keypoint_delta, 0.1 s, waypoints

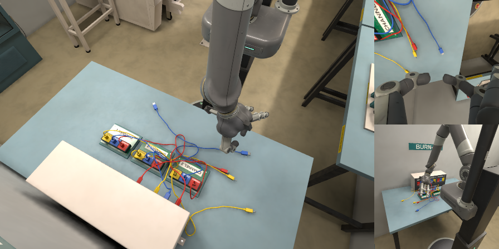R 196 652 302, 39 92 -9, 61 -18 77, 26, tips 0 -26 158, 30 124 157, 0 24 160, -30 125 157. Base. Camera 839, 1 87 49, 100 -1 0

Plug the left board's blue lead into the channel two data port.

R548539515521493502483507512t500500500i500500500m500500500r500499501 B500500500
